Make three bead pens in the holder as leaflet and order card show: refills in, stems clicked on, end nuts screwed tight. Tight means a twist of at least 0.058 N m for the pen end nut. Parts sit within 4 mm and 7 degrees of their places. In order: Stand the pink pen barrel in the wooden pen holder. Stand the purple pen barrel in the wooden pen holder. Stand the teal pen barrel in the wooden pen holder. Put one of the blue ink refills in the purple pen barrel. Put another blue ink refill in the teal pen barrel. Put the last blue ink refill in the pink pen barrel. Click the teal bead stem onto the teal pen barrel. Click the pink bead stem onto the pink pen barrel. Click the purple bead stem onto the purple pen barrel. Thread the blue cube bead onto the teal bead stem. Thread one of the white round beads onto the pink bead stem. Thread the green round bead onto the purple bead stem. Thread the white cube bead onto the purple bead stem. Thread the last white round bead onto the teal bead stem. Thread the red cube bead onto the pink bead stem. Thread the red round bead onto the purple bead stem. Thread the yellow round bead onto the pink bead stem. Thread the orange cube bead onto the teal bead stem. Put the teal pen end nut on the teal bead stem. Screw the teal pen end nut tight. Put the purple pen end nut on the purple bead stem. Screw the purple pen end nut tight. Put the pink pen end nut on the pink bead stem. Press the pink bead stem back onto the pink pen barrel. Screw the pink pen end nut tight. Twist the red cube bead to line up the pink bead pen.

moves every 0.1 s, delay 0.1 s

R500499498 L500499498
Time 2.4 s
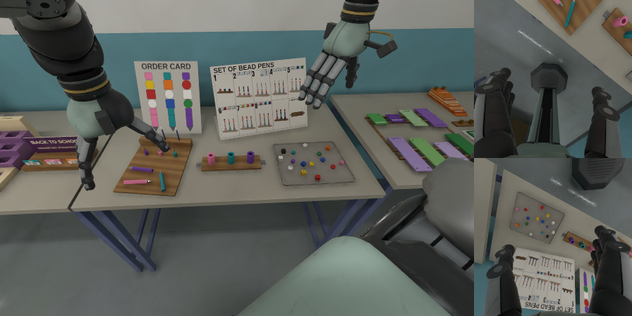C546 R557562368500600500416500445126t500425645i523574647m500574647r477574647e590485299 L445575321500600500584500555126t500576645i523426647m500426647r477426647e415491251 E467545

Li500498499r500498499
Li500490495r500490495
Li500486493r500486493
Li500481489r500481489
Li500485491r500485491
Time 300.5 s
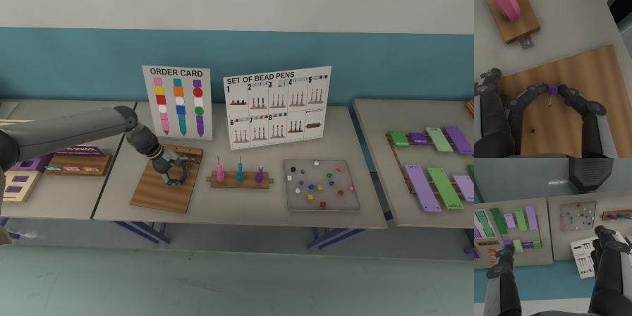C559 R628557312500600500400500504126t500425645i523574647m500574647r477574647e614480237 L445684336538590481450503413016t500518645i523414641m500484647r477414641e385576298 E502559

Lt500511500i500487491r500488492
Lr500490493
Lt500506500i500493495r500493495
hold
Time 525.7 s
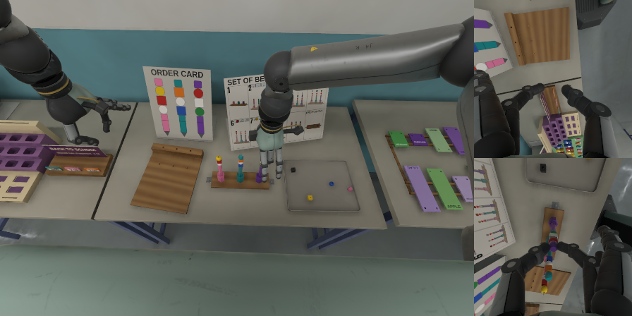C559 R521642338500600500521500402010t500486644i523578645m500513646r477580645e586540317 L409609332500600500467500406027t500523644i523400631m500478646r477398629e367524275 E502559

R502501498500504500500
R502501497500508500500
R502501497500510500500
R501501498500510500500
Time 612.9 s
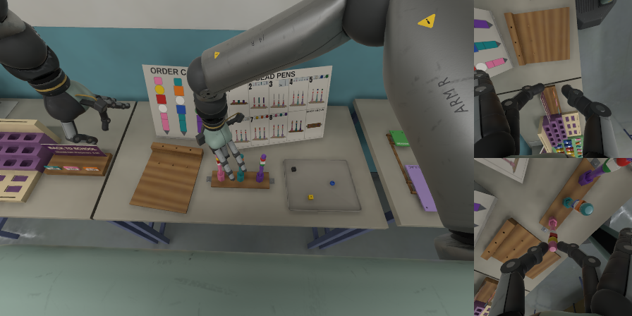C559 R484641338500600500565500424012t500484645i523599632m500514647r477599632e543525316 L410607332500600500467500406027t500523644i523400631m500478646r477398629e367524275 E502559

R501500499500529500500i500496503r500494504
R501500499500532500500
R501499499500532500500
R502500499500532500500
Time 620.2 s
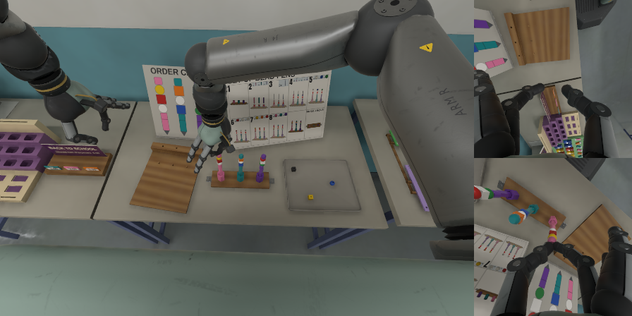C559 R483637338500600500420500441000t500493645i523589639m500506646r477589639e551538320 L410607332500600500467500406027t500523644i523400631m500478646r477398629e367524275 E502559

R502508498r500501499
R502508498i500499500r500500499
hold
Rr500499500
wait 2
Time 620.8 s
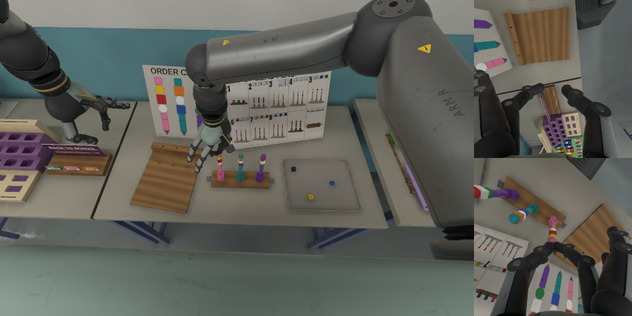C559 R483637339500600500420500441000t500493644i523588640m500507646r477588639e551538321 L409607333500600500467500406027t500523644i523400631m500478646r477398629e367524275 E502559

hold
R502506497
R502504497
R502502498500500500500
R501500498
R501498498
R501495498
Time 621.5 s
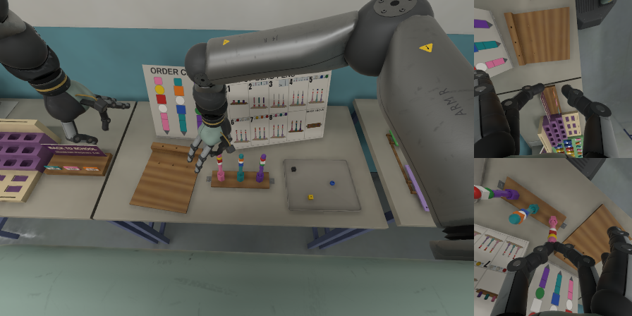C559 R483637338500600500420500441000t500493644i523588639m500506646r477588639e551538320 L409607332500600500467500406027t500523644i523400631m500478646r477398629e367524275 E502559

Ri500500501m500490496r500500501
Rt500507497i500498502m500489495r500498502
Ri500495503m500488494r500496503
Rt500508496i500497502m500487494r500494503
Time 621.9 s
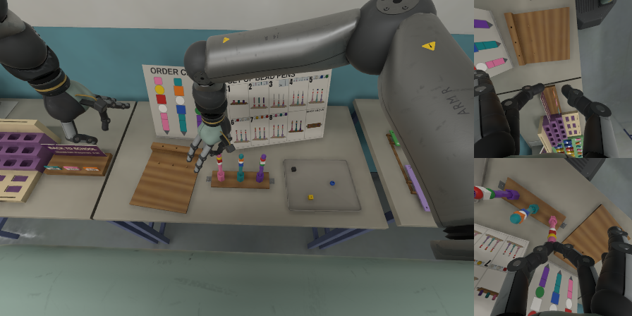C559 R483636338500600500420500441000t500493645i523589640m500506646r477588640e551537320 L410607332500600500467500406027t500523644i523400631m500478646r477398629e367524275 E502559

Ri500498501
Rt500502498i500504498m500494497r500502499
Rt500492500i500511492m500507499r500512493
Rt500484500i500512492m500516500r500513491
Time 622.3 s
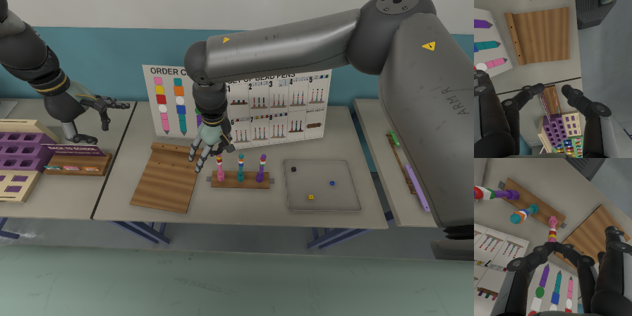C559 R483636338500600500420500441000t500492645i523588641m500506646r477585642e551537320 L410607332500600500467500406027t500523644i523400631m500478646r477398629e367524274 E502559

Ri500511492r500513491
Ri500508493r500510492
hold
Ri500503497
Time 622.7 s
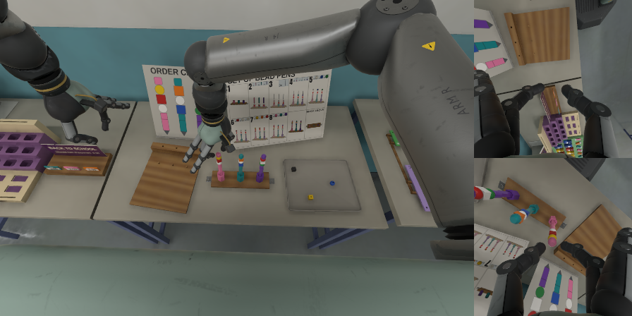C559 R483636338500600500420500441023t500479645i523600632m500520646r477601631e551537320 L410607332500600500467500406027t500523644i523400631m500478646r477398629e367524275 E502559

Rr500503497
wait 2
R501503498
R501507498i500504496
R501508499
R501507499
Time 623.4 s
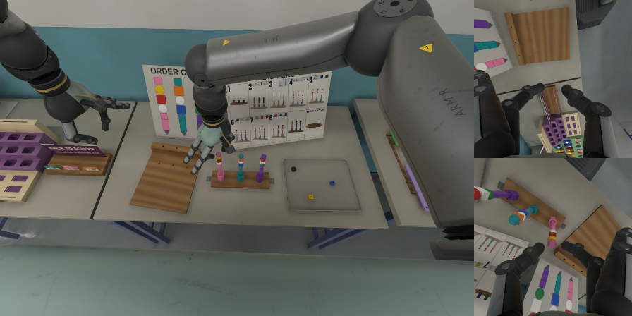C559 R483638338500600500420500441027t500477645i523599632m500522646r477600632e551539320 L410607332500600500467500406027t500523644i523400631m500478646r477398629e367524275 E502559

R501505499
R501504499
hold
hold
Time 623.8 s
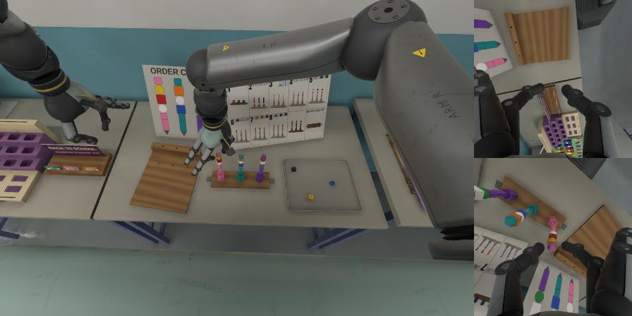C559 R483640338500600500420500441027t500477645i523599632m500522646r477600632e551540320 L410607332500600500467500406027t500523644i523400631m500478646r477398629e367524275 E502559

hold
Rt500503500i500503497m500497500r500503497
R501500500t500506500m500494500
Rt500509500m500491500
Rt500502499i500503497m500497499r500503498
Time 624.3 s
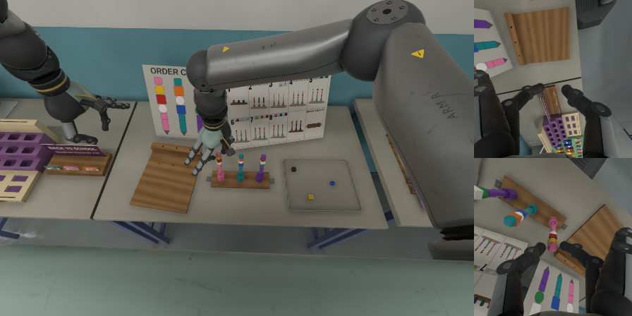C559 R483641338500600500420500441022t500479645i523599632m500519646r477600632e551540320 L410607332500600500467500406027t500523644i523400631m500478646r477398629e367524275 E502559

Rt500503499i500501499m500495498r500500499
Rt500502500i500504496m500498500r500503497
Rt500503501m500497501
Rt500500501i500505496m500499500r500502499
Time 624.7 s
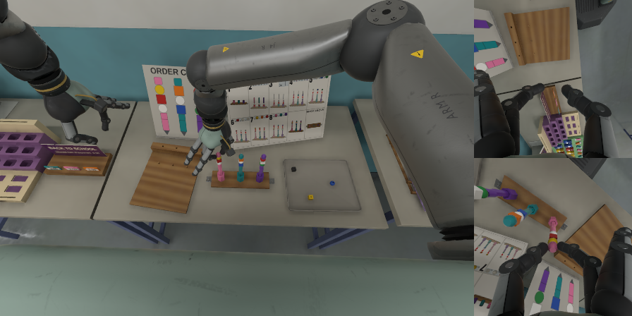C559 R483641338500600500420500441013t500483644i523598633m500514646r477601630e550541320 L410607332500600500467500406027t500523644i523400631m500478646r477398629e367524274 E502559

Rt500501499i500502498m500497498r500496504
Rt500504499i500499500m500494498r500494505
R501499499500501500500i500498501r500495504
R501499498500506500500m500495499r500497502
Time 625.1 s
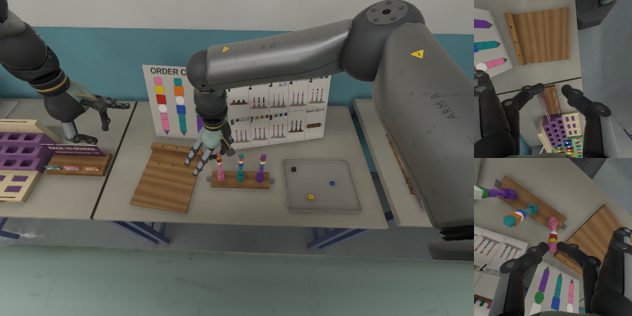C559 R483641338500600500419500441012t500484645i523596635m500513646r477598633e550541320 L410607332500600500467500406027t500523644i523400631m500478646r477398629e367524274 E502559

R501499497500511500500i500502498r500496503
R502499497500514500500i500503498r500495503e500500500
R502499498500516500500r500495503e497496499
R502499498500516500500e496495499
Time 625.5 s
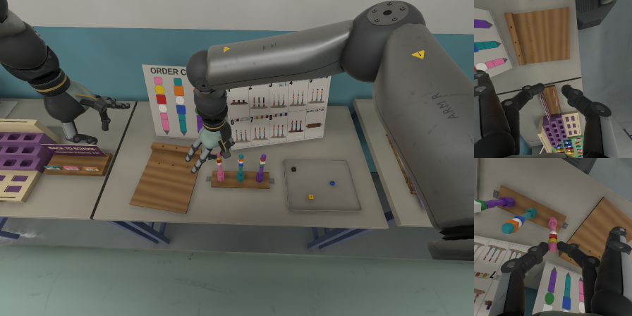C559 R483640338500600500411500455011t500484645i523593637m500513646r477593637e551541320 L410607332500600500467500406027t500523644i523400631m500478646r477398629e367524274 E502559

R501499498500515500500
R501499498500509500500
hold
hold
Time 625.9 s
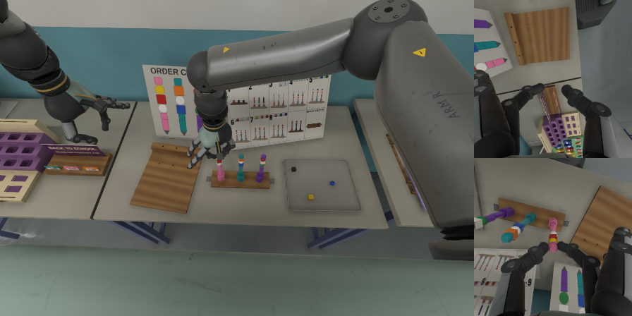C559 R484641337500600500404500471012t500484645i523596635m500514647r477591638e551540320 L410607332500600500467500406027t500523644i523400631m500478646r477398629e367524275 E502559

Rt500502499m500496499
Rt500501500m500499500
Rt500499500m500501500
hold
Rt500499500m500501500
Rt500498500
Rt500497500m500503500
Rt500495500i500502498m500505500r500504498
Ri500504496r500508495
Rt500498500r500508494
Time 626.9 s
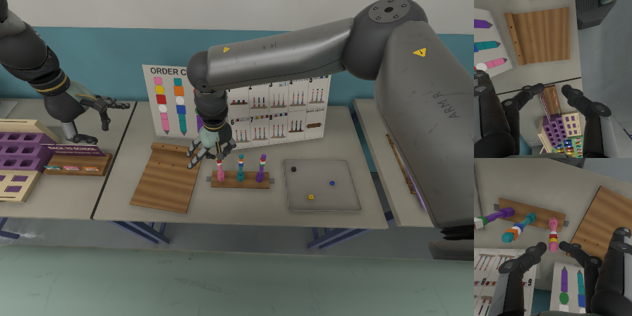C559 R484641337500600500404500472021t500480645i523596635m500518647r477594636e551540320 L410607332500600500467500406027t500523644i523400631m500478646r477398629e367524274 E502559

Ri500507494r500506495
Rr500504497
R501500499500498500500i500507494
R501499499500489500500i500504496
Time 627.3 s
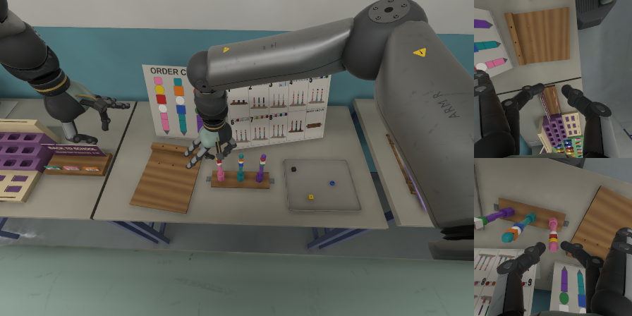C559 R484641337500600500404500471024t500479645i523599633m500520647r477599632e551540320 L410607332500600500467500406027t500523644i523400631m500478646r477398629e367524275 E502559

R501499499500479500500
R500499499500474500500i500501499
R499499499501475501500
R500499500501485501500
